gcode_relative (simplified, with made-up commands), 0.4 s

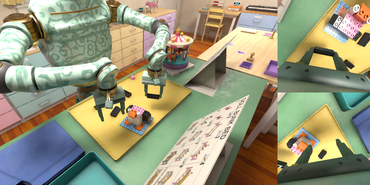R 498 -147 138, 0 1 -100, -37 -93 -1, 79. L 523 94 116, 0 0 -100, -86 -52 0, 63. Base. Camera 883 -383 598, -55 56 -62, 72 69 -1

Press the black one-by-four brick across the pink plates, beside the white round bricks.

T1 G91 G1 X1.2 Y-52.7 Z-14.2 A-0.1 B0.1 C-19.5 S79.1
T2 G91 G1 X-1.5 Y-87.6 Z3.8 A0.0 B0.0 C-14.0 S52.7
